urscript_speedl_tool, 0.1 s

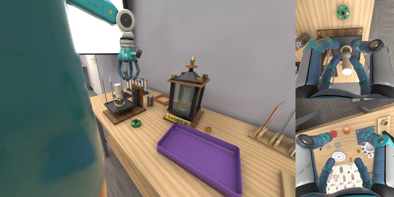R 344 -26 -261, 1 100 0, 32 0 95, 60, tips 0 -36 123, 36 0 123, 0 37 123, -37 0 123. L -89 103 470, -1 100 1, -10 1 -99, 31, tips 0 23 123, 22 0 122, 0 -22 122, -22 0 122. Base. Head 57 24. Camera 1126, 0 41 91, 100 0 0

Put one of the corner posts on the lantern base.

speedl(in_tool([0.000, 0.000, 0.000, 0.00, 0.00, 0.00]), a=5) # right
rq_move(135) # right
set_thumb([0.000, 0.000, 0.000]) # right
set_index([0.000, 0.000, 0.000]) # right
set_middle([0.000, 0.000, 0.000]) # right
set_ring([0.000, 0.000, 0.000]) # right
speedl(in_tool([0.168, 0.168, 0.015, 0.01, -0.03, -0.32]), a=5) # left
rq_move(184) # left
set_thumb([0.000, 0.000, 0.000]) # left
set_index([0.000, 0.000, 0.000]) # left
set_middle([0.000, 0.000, 0.000]) # left
set_ring([0.000, 0.000, 0.000]) # left
set_base([0.000, 0.000, 0.00])
set_head([0.00, 0.00])
